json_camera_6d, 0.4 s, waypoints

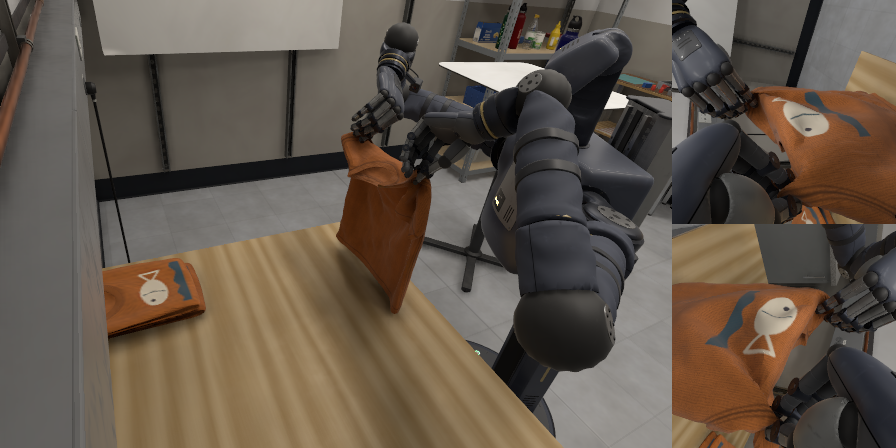R 53 -184 852, -72 68 14, 44 60 -67, 0, tips 16 39 125, 22 51 126, 4 46 125, -13 47 122, -28 49 109. L 138 -84 716, -63 72 28, 30 56 -78, 0, tips 16 -41 124, 22 -54 127, 3 -49 126, -12 -46 122, -28 -49 109. Base. Camera 637, 11 -83 -55
{"right": {"position": [0.053, -0.184, 0.852], "rotation": [0.543, 0.417, 0.729, 0.441, 0.597, -0.670], "gripper": 0.000, "thumb": [0.016, 0.039, 0.125], "index": [0.022, 0.051, 0.126], "middle": [0.004, 0.046, 0.125], "ring": [-0.013, 0.047, 0.122], "little": [-0.028, 0.049, 0.109]}, "left": {"position": [0.138, -0.084, 0.716], "rotation": [0.717, 0.406, 0.567, 0.297, 0.558, -0.775], "gripper": 0.000, "thumb": [0.016, -0.041, 0.124], "index": [0.022, -0.054, 0.127], "middle": [0.003, -0.049, 0.126], "ring": [-0.012, -0.046, 0.122], "little": [-0.028, -0.049, 0.109]}, "base": [0.000, 0.000, 0.000]}

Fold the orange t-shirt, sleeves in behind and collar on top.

{"right": {"position": [0.005, -0.138, 0.859], "rotation": [0.542, 0.353, 0.763, 0.423, 0.669, -0.611], "gripper": 0.000, "thumb": [0.022, 0.084, 0.097], "index": [0.017, 0.023, 0.111], "middle": [0.006, 0.035, 0.118], "ring": [-0.013, 0.047, 0.122], "little": [-0.028, 0.049, 0.109]}, "left": {"position": [0.090, -0.039, 0.724], "rotation": [0.706, 0.383, 0.596, 0.342, 0.553, -0.760], "gripper": 0.000, "thumb": [0.022, -0.083, 0.098], "index": [0.018, -0.023, 0.110], "middle": [0.005, -0.036, 0.118], "ring": [-0.012, -0.046, 0.122], "little": [-0.028, -0.049, 0.109]}, "base": [0.000, 0.000, 0.001]}
